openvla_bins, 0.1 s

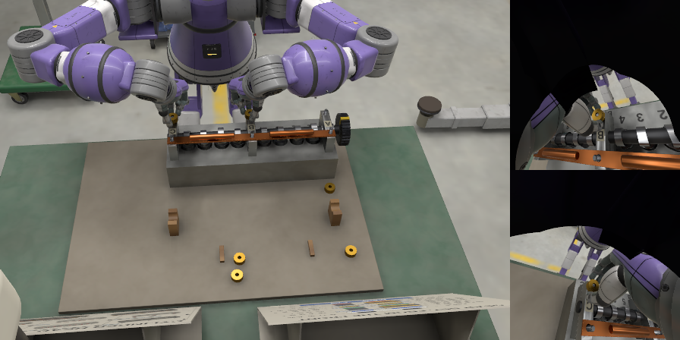R -198 -127 1221, 0 65 76, 21 -74 64, 25, tips 15 27 124, 24 67 126, 6 67 125, -10 40 65. L -13 -137 1232, -2 65 76, 46 68 -57, 18, tips 15 -31 123, 23 -66 126, 6 -63 125, -10 -41 61. Base. Camera 1001, 1 -65 -76

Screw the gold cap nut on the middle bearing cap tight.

128 128 128 128 137 137 45 128 128 128 128 126 128 128 128 128 128 128 128 128 128 128 129 119 116 52 128 129 128 128 128 128 128 128 128 128 128 128 128 128 128
